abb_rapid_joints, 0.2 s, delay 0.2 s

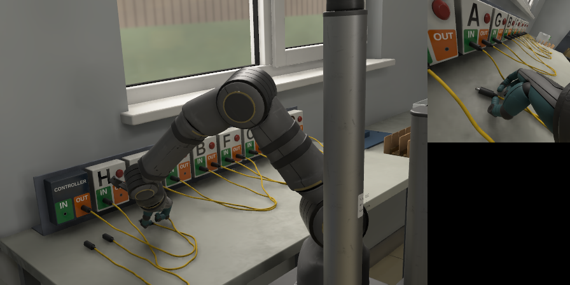R joints -49 27 -27 109 -47 46 151, 520 77 6, 45 6 -89, 13 -99 0, 7, tips 15 25 90, 15 53 92, 6 36 62. Torso joints 449. Base. Camera -392 691 487, 71 -65 -25, -68 -73 -6
MoveAbsJ [-48.7,26.6,-26.5,108.9,-47.0,46.1,150.9], vmax, fine, tool0;
g_MoveTo 6.6;
Set_thumb [14.5,25.2,90.3];
Set_index [14.8,52.6,91.8];
Set_middle [5.5,36.1,62.0];
Set_torso [448.6];
Set_base [0.0,0.0,0.0];

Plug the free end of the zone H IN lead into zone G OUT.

MoveAbsJ [-48.7,27.1,-26.8,110.0,-48.6,43.6,151.4], vmax, fine, tool0;
g_MoveTo 0.0;
Set_thumb [14.5,28.2,90.3];
Set_index [15.4,45.1,91.8];
Set_middle [5.5,36.2,62.1];
